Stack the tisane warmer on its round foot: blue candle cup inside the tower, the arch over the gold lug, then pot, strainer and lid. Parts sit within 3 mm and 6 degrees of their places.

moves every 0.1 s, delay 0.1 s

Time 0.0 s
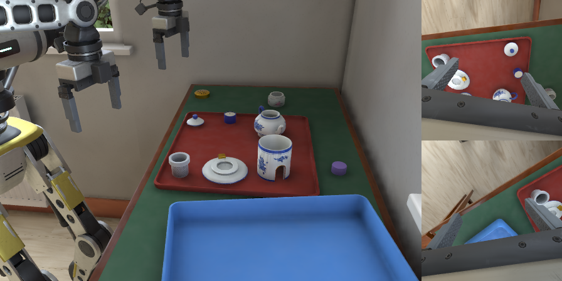C530 R440587422500600500547500588110e387527373 L474584502500600500547500588110e434525563

hold
B504500503
B515500511
B530501522
B544501532
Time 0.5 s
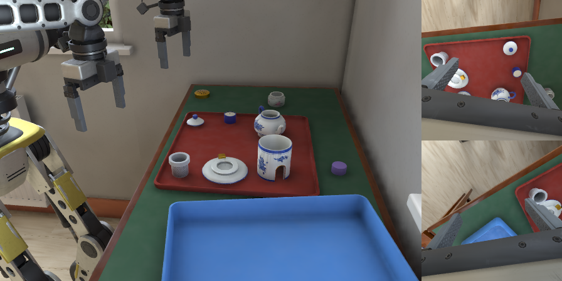C530 R447587423500600500544500590110e397527371 L478583504500600500544500590110e437525563

B552502538
B556502541
R500500501 L500500501 B556502540
B551502537
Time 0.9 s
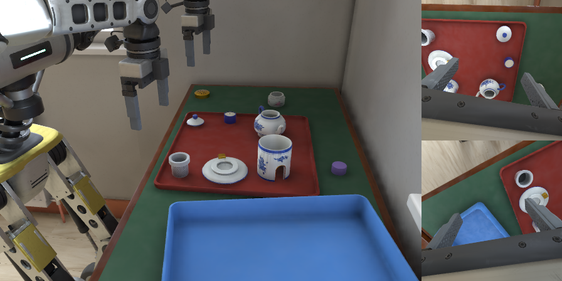C530 R478587425500600500531500595110e431527368 L498584510500600500531500595110e447525562

B541501531
B529501522
B515500511
hold
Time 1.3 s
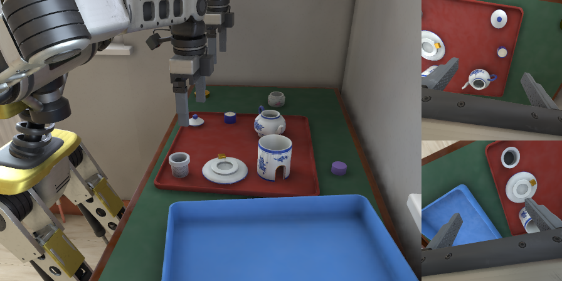C530 R491587427500600500526500597110e451527368 L506584513500600500525500597110e453525563

hold
hold
hold
R501500499
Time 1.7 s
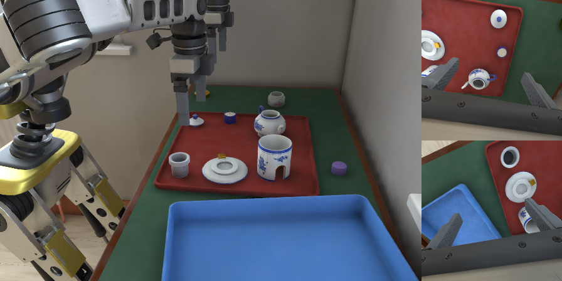C530 R490587427500600500526500597110e450527368 L505584513500600500526500597110e453525563

L500500499
hold
hold
hold
hold
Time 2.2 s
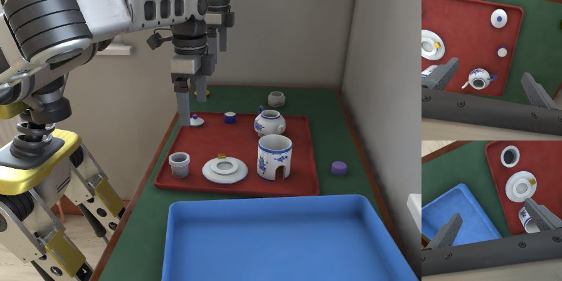C530 R490587427500600500526500597110e450527367 L505584513500600500526500597110e453525563

hold
L500500502500499500500
L500499505500498500500
L500499508500497499500
L500499510500496499500e493500504
L500499512500495499500e491500504
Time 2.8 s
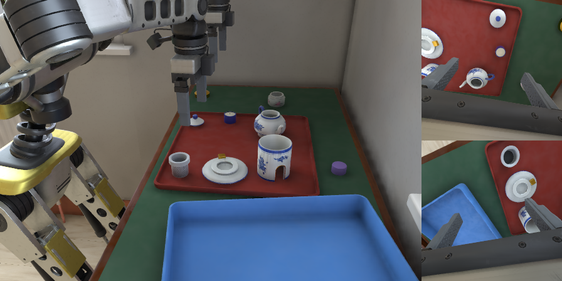C530 R490587427500600500526500597110e450527367 L505583515501600500522500598110e451526564

L500498514499493499500e490502506
L499499517499492499500e489504507
L499500519499492499500e488505508
L498501520499491499500e486507509
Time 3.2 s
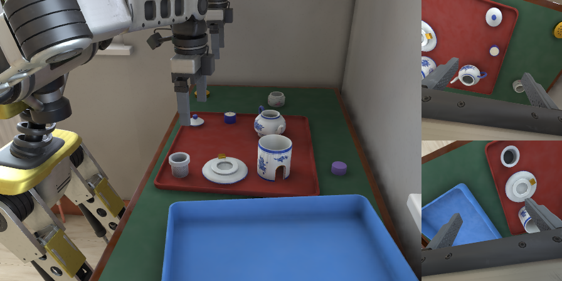C530 R490587427500600500526500597110e450527367 L505583522502600499512501599110e446528568

L498501520499491499500e486508509
L497503520498490499500e487511509
L496505520497490500500e486513510
L496506519497490500500e488514509
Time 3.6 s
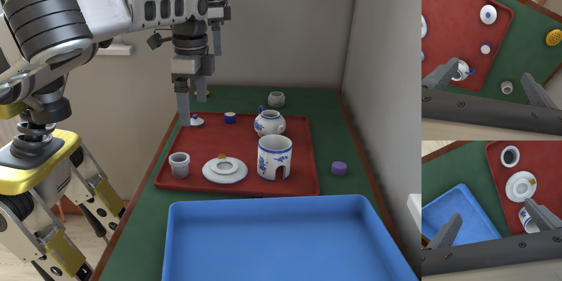C530 R490587427500600500526500597110e450527367 L504584531504600496497504600110e440533572

L496508516497490500500e489514508
L496510514496491501500e491517508
L496512512496492501500e492520508
L497513508496492502500e496519506
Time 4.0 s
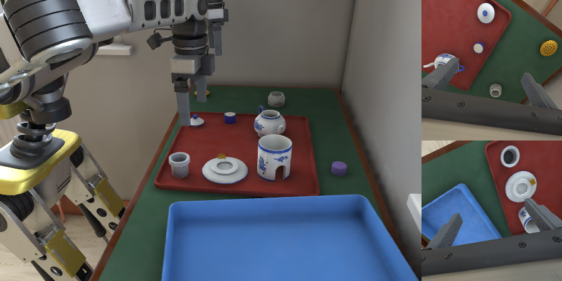C530 R490587427500600500526500597110e450527367 L503588538504599490482510598110e436541576

L498514504496493502500e498520505
L499514501496494502500e499522505
L500514498496495502500e504522503
L502514496496497502500e505520502
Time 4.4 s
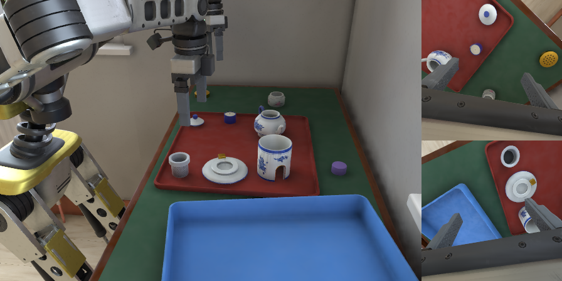C530 R490587427500600500526500597110e450527367 L502595539502599484471516594110e436550578

L503514493497498502500e508519501
L504512491498498502500e510516500
L505510488499499502500e513513499
L506509487499500502500e514512497
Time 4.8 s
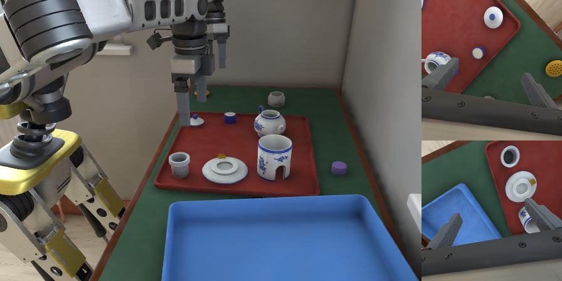C530 R490587427500600500526500597110e450527367 L504600536500598480468519593110e440557578

L507507487500500502500e515511496
L507506487501501501500e516509495
Re499499500 L507504487502501501500e515504495
L507502488503501501500e515501496
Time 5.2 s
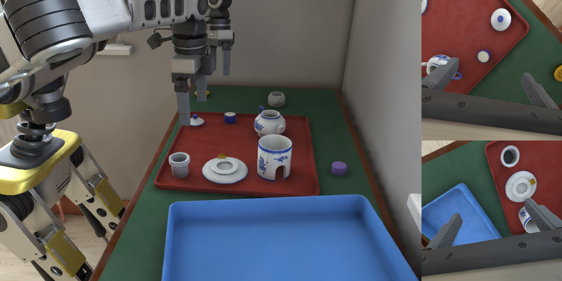C530 R490587427500600500526500597110e450527367 L506603530497598481469517593110e447561576

L509499489504501500500e517498494
Re500498500 L508498490504502500500e515496494
Re499500500 L507498492504501500500e513496494
Re498500500 L507497494505501499500e512495495
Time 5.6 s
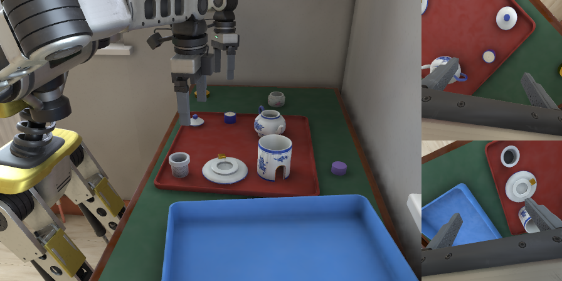C530 R490587427500600500526500597110e450526368 L510603525496599487470512595110e453560573

Re500503499 L506497495505501499500e510494495
L505496496504501499500e509495495
L505496497504500499500e506494496
L504496498504500499500e506492496
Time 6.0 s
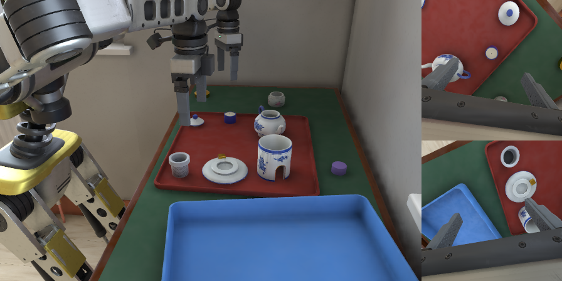C530 R490587427500600500526500597110e450527367 L512601523498600494472505596110e457557570

L504496499504500499500
L503497499503500499500
L502498500502500499500
L501498500
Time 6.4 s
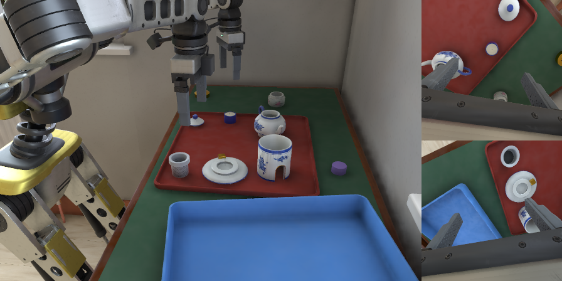C530 R490587427500600500526500597110e450527367 L514599523500600499471501596110e459555569

L501498500501500500500
hold
hold
hold
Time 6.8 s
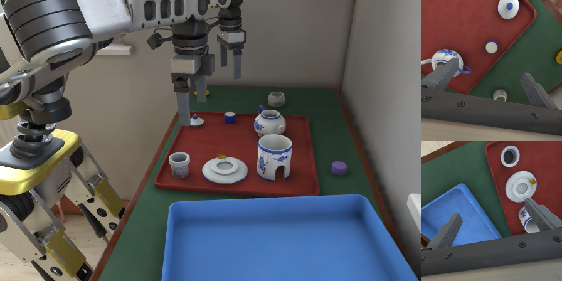C530 R490587427500600500526500597110e450527367 L514599523500600500471500596110e460555569

R491507497500500500496 L500513500500500500495
R480515494500500500474 L500526500500500500463
R472522491 L499537500e498504501
R468526489500500500493 L500543500500500500488
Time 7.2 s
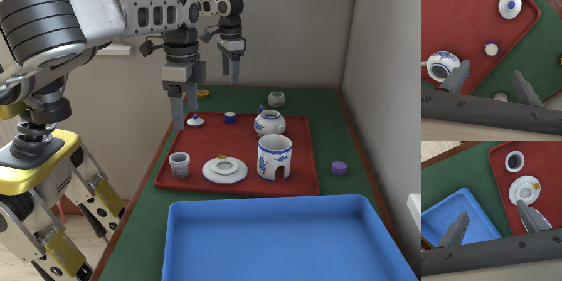C530 R482593425500600500526500597084e448528362 L514609523500600500471500596073e459557569

R466527489 L500544500
R468525490 L499543500
R475519492 L500533500
R483512494 L500521500
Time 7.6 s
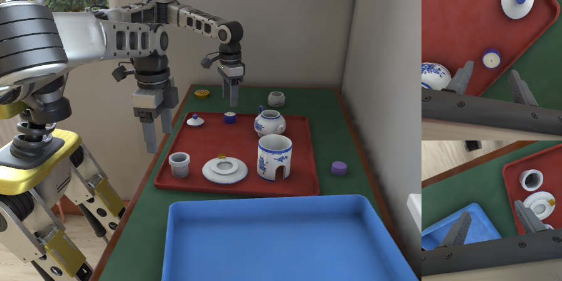C530 R469604421500600500526500597077e444531356 L514627523500600500471500596063e460560569

R492506497 L500510500
L500503500
hold
hold
L500512500
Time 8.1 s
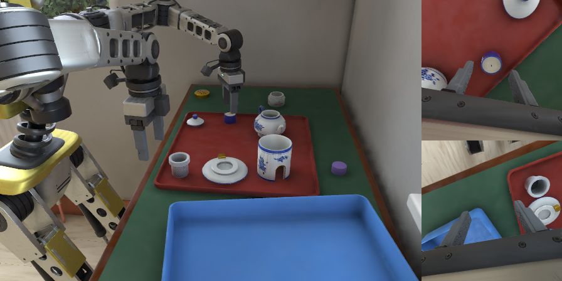C530 R467605420500600500526500597077e444531355 L514630523500600500471500596063e460561569

L500523500
L500521500
L500511500
L500504500
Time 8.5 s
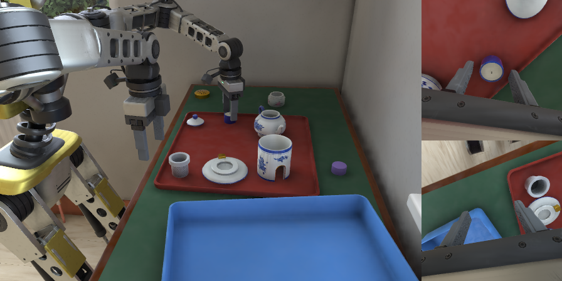C530 R467605421500600500526500597077e444531355 L514637523500600500471500596063e461563568

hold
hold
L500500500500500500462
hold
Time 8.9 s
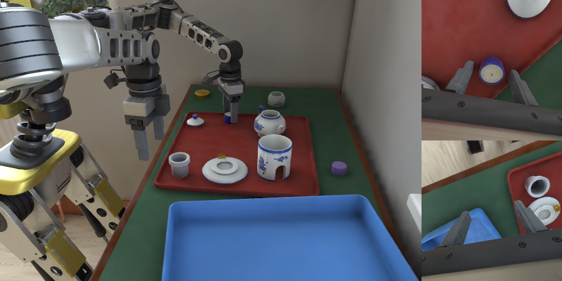C530 R467605421500600500526500597077e444531355 L514638523500600500471500596057e461563568

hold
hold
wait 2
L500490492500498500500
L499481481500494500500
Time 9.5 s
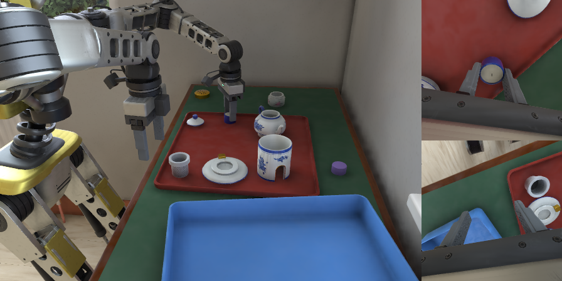C530 R467605421500600500526500597077e444531355 L514637522500600500471500596039e462562568

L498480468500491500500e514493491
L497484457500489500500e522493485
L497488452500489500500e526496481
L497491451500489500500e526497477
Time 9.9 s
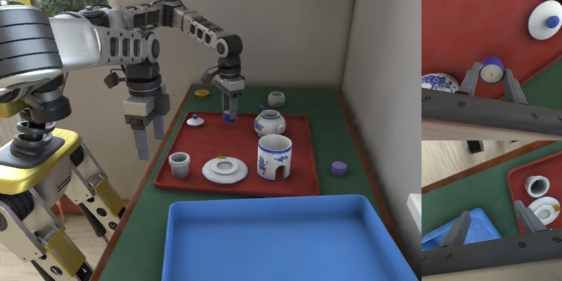C530 R467605421500600500526500597077e444531355 L512629504500600501456500590025e470560561

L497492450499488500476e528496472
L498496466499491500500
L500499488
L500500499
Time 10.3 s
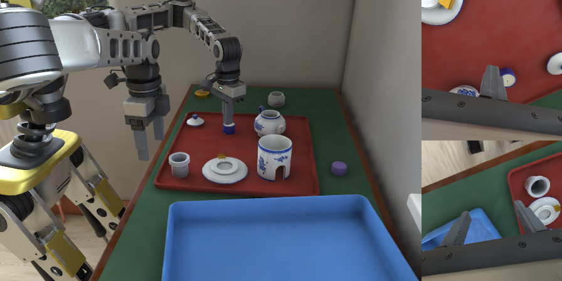C530 R467605420500600500526500597077e444532355 L511627490500600500445500584000e478559553

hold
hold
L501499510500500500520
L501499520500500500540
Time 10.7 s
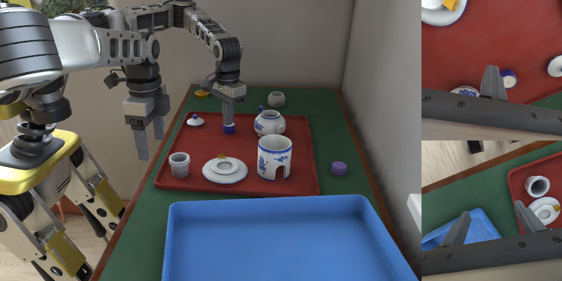C530 R467605420500600500526500597077e444532355 L511627490500600500445500584000e477559554

L502501528500500500540
L502503531501500500523
L501506525
L500508514
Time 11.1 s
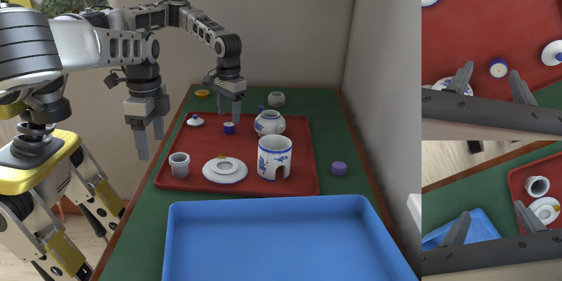C530 R467605421500600500526500597077e444532355 L512627502500600500445500584063e470560561

L500506506
hold
hold
hold
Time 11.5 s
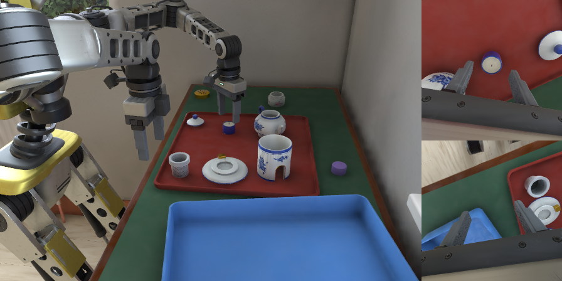C530 R467605421500600500526500597077e444532355 L512629505500600500445500584063e470560561

L501513500
L501524500
L500521500
L500511500
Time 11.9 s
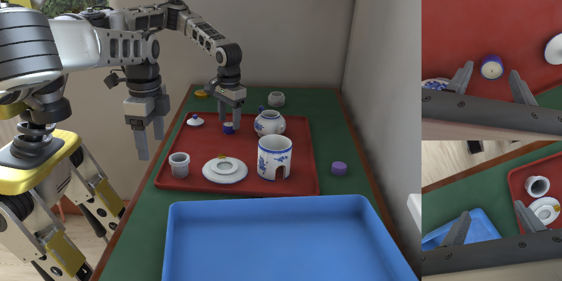C530 R467605421500600500526500597077e444532355 L512637505500600500445500584063e471563560

L500504500
hold
L500500500500500500462
hold
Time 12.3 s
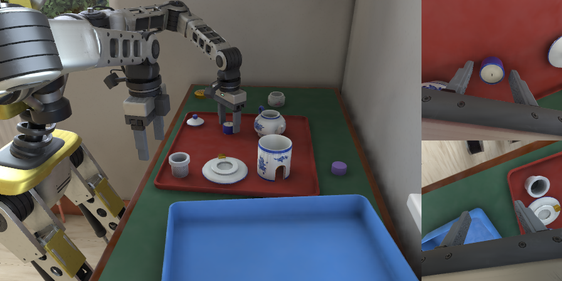C530 R467605421500600500526500597077e444532355 L512638505500600500445500584048e471563560

hold
hold
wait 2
L500489491500499500500
L499478480500497500500e509491493
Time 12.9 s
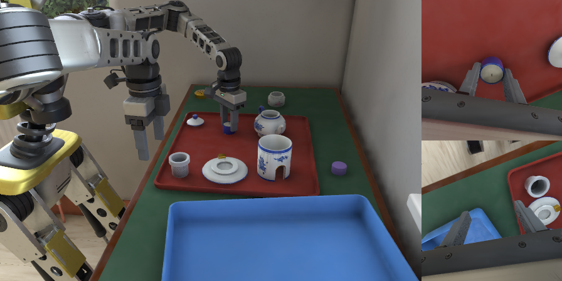C530 R467605421500600500526500597077e444532355 L512636503500600500444500583039e471563560

L498476465500495500500e517490483
L497481454500494500500e524493474
L497487448500493500500e527496469
L497490447499493500500e526496465
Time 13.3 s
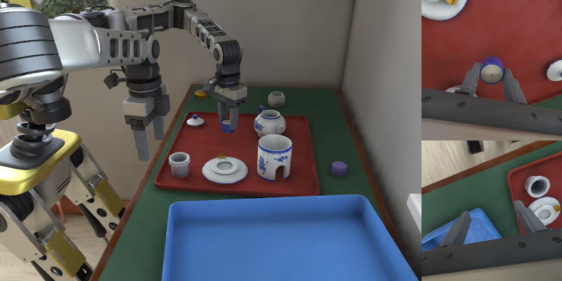C530 R467605420500600500526500597077e444531355 L510627485500600501437500578039e481559549

L497493447499494500500e525498461
L497496447500494500500e523500458
L496501447500493500500e520501456
L497504450499494500500e516502457
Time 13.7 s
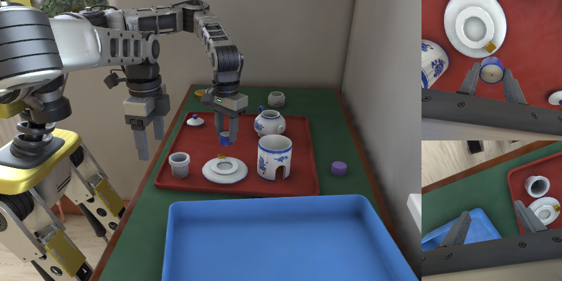C530 R467605421500600500526500597077e444531355 L508626458500600501429500570039e490559530

L498510464499496500500
L499514480500497500500
L500510493
L500503498
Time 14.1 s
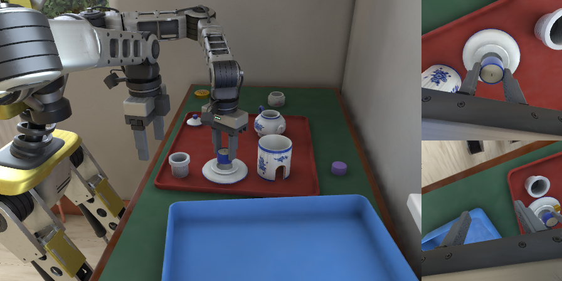C530 R467605421500600500526500597077e444532355 L507630450500600501426499567039e493561519

hold
hold
L500503501
L500506501
L500508501
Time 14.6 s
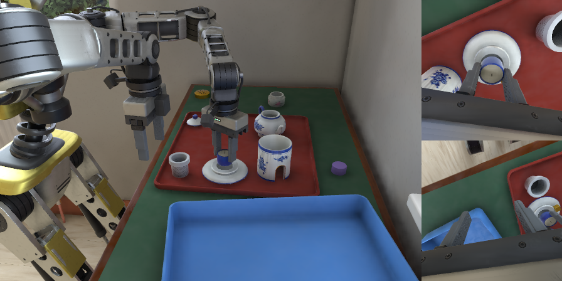C530 R467605421500600500526500597077e444532355 L507631450500600500426500568039e493562519

L500508500
L500506500
L500504500500500500516
L500502500
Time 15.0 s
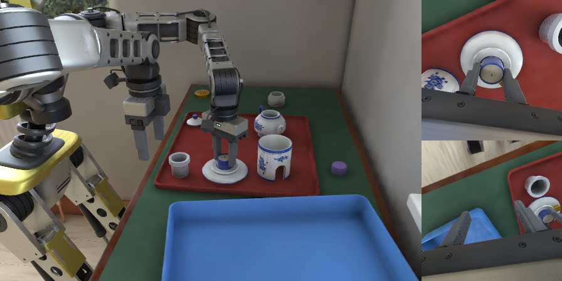C530 R467605421500600500526500597077e444532355 L507634450500600500426500568040e493564519

L500501500
hold
hold
hold
L500487500500499500500
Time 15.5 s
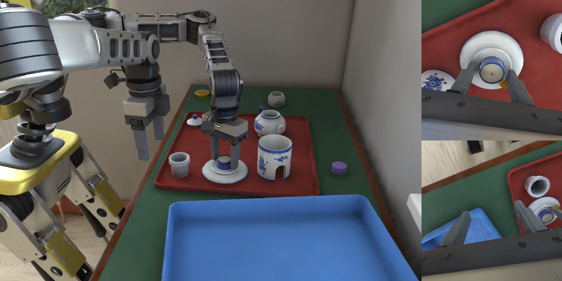C530 R467605421500600500526500597077e444532355 L507635450500600500426500568055e493564519

L501473500500497500506
L503464500500491500500
L506460500500486500518e499479502
L512460499500484500500e499477499
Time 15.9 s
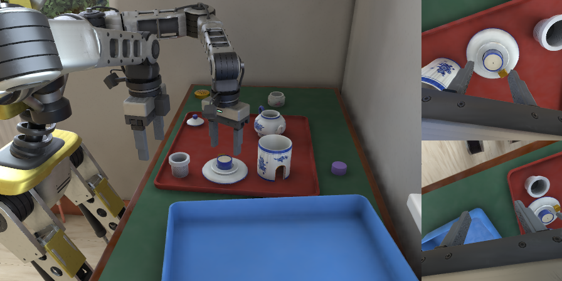C530 R467605421500600500526500597077e444532355 L509618450500600500417500555079e493557520

L519463499500484500519
L527470498500484500500
L533478498500484500508
L538488498500484500500
